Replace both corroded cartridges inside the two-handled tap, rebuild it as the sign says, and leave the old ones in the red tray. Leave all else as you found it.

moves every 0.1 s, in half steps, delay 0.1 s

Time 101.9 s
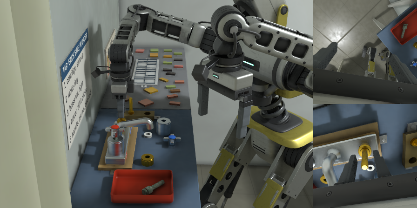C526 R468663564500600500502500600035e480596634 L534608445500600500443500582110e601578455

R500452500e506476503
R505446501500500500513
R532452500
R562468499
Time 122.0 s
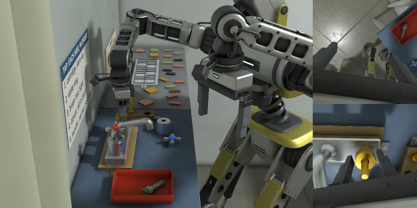C526 R468668564500600500467500595049e479600634 L534607445500600500443500582110e601578455

R498500501500390500500e500500500
R500500500500398500500
R500500500500438500500
R500500500500478500500
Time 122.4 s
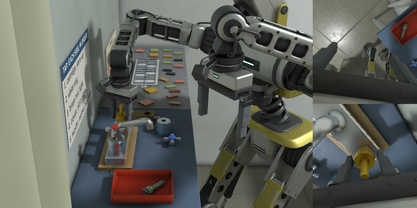C526 R468668564500600500409500541049e479601635 L534608445500600500443500582110e601578455

R500500500
R500500500500500500460
R500500500500502500460
R500500500500502500490
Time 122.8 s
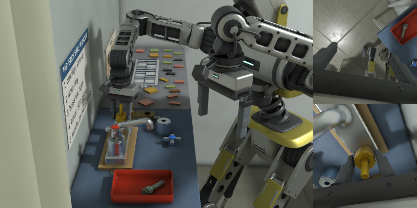C526 R468668564500600500405500532039e479601635 L534608445500600500443500582110e601578455

R500500500500500500490
R500500500500508500490
R500500500500546500500
R501500502500586500500
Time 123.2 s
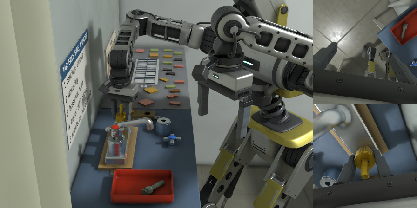C526 R468668564500600500406500535039e479601635 L534608445500600500443500582110e601578455

R501500502500606500500e501492497
R501500502500610500500
R501500502500610500500
R501500502500610500500
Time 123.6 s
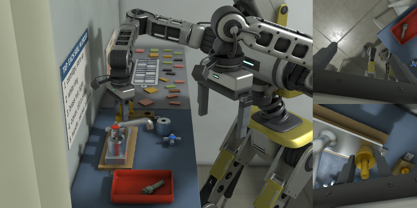C526 R468668564500600500454500589039e479600635 L534608445500600500443500582110e601578455

R500500500500610500500e501492497
R500500500500610500500
R500500500500610500500
R500500500500610500500
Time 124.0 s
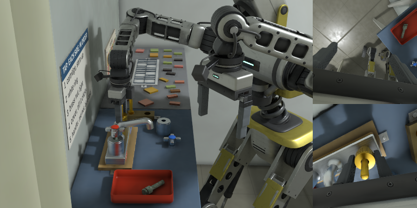C526 R468668564500600500534500594039e479600634 L534608445500600500443500582110e601578455

R500500500500610500500e501494502
R500500500500610500500
R500500500500608500500
R500500500498608501500e502492499
